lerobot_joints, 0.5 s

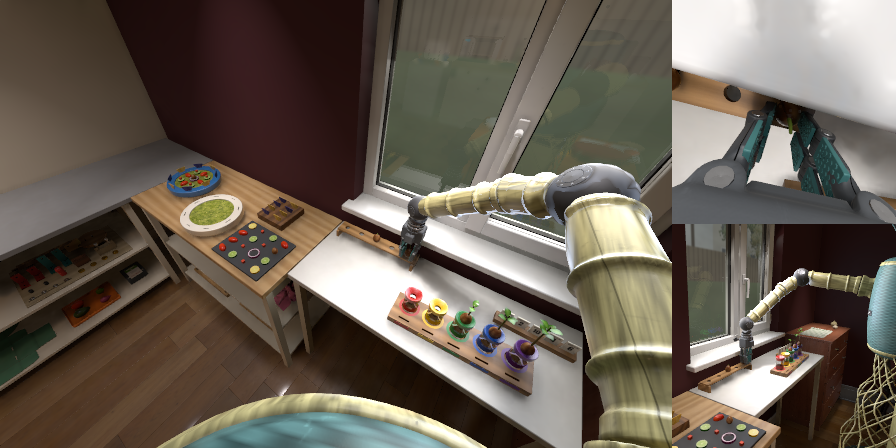R joints 99 13 38 69 -57 -49 62, 890 -105 878, 0 0 -100, -38 -92 0, 31. Torso joints 812. Base. Camera 132 19 1668, 73 17 -67, 23 -97 0
{"j1.pos": 98.6, "j2.pos": 13.3, "j3.pos": 38.2, "j4.pos": 69.0, "j5.pos": -57.4, "j6.pos": -49.3, "j7.pos": 61.7, "grip.pos": 28, "t1.pos": 812.0, "forward.pos": 0.0, "left.pos": 0.0, "turn_left.pos": 0.0}

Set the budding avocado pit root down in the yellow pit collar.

{"j1.pos": 103.7, "j2.pos": 15.1, "j3.pos": 38.3, "j4.pos": 75.0, "j5.pos": -57.8, "j6.pos": -50.3, "j7.pos": 64.1, "grip.pos": 24, "t1.pos": 812.1, "forward.pos": 0.0, "left.pos": 0.0, "turn_left.pos": 0.0}
